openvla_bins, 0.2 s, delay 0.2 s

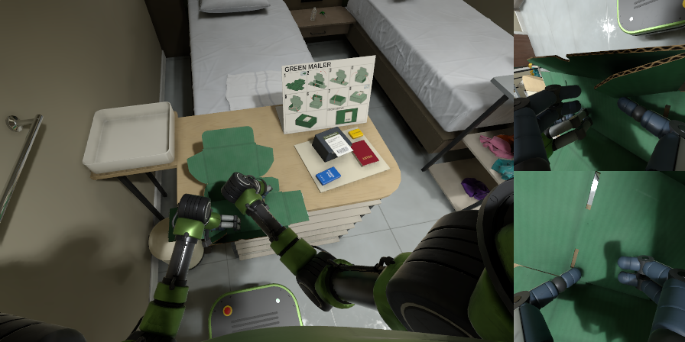R -7 126 936, -1 49 87, -82 49 -29, 46, tips 0 -32 129, 12 31 130, -12 31 131. L -93 204 848, 60 37 71, -80 27 54, 46, tips 0 32 129, 12 -31 131, -12 -31 131. Base. Head -10 58. Camera 864, 0 -53 -85

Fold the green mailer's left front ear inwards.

128 128 128 128 128 128 116 128 128 128 128 129 128 128 128 128 115 106 133 128 126 131 91 128 128 128 128 128 128 128 128 128 128 128 128 128 128
